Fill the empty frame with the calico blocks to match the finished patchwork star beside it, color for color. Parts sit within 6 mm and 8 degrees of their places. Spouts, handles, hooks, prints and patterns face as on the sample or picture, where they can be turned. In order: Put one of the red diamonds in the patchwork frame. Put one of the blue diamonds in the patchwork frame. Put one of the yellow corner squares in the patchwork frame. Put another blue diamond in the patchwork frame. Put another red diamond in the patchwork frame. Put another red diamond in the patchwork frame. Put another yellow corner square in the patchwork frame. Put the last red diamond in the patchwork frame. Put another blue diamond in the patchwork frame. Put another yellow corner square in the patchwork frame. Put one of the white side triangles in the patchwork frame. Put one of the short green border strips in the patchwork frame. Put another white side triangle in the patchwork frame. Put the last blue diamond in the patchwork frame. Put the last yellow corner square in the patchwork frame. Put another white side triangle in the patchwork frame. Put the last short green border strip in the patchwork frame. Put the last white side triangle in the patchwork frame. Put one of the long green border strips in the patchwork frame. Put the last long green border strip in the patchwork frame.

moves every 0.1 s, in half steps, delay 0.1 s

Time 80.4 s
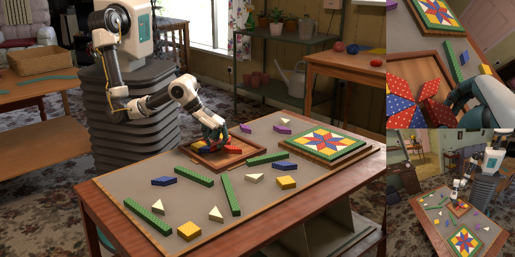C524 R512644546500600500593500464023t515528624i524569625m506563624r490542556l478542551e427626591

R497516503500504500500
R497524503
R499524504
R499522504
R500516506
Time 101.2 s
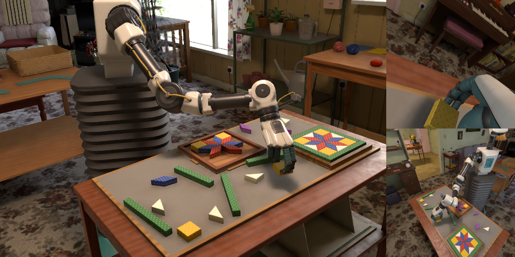C524 R560641502500600499528499404040t515519624i524574625m507574625r491540561l479539555e477604555

R456482598500482500500r500500497l500500498
R455492603500480500500
R455496601502478501500
R455502603502478501500r499501499l500501499
R457506602502480501500
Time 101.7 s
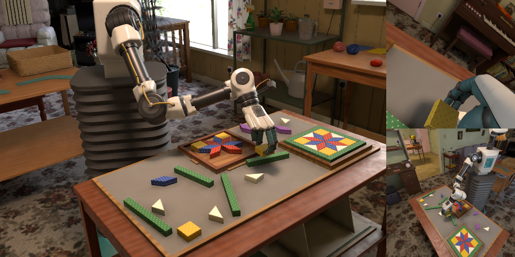C524 R549638526500600499544499410040t515519624i524574626m507574625r491540558l479540553e460612555

R459512594501482502500
R465514582501484502500m499494498r500501499l500501499
R473518563500488500500
R481518544500492500500
R489514524500494500500r500502499
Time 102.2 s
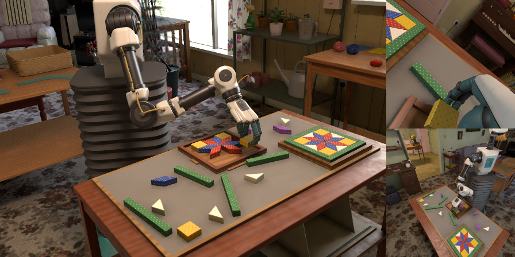C524 R540641547500600500556500417040t515519624i524574626m506574625r490541557l478541551e451621565

R497504512
hold
hold
hold
hold
hold
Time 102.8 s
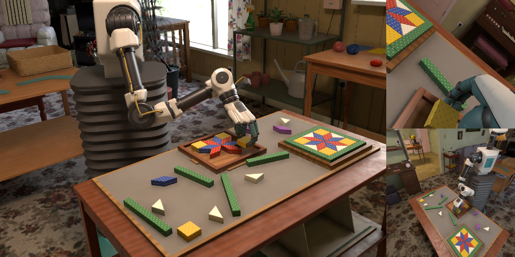C524 R539643550500600500558500419040t515519624i524574626m506574625r490543556l478541551e449623568

R500496500
hold
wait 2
R499506502
R499516502
R499524502
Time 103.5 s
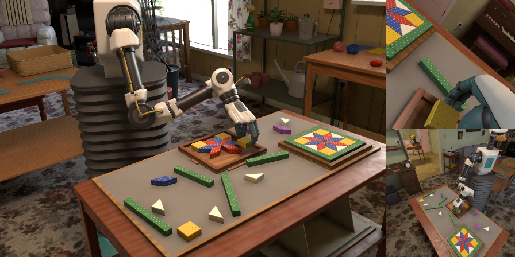C524 R539644550500600500558500419040t515519624i524574626m506574625r490543556l478541551e449623568

R500522500
R500516500
R498506501
R498500501
hold
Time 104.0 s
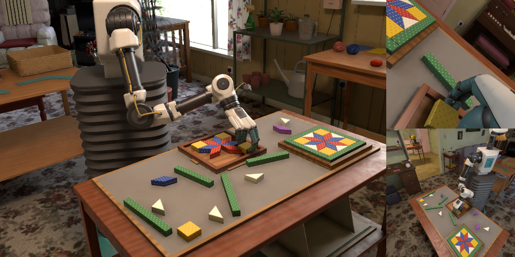C524 R539649549500600500558500419040t515519624i524574626m506574625r490543556l478541551e448624569

hold
R499498502t500506499i500497499m500497499
R499500502t501500500i500499500m500499500
Rt500498500i500502500m500502500
R499498502502502501500t500496500i500505500m500504500
R501494502507500504500m500504500
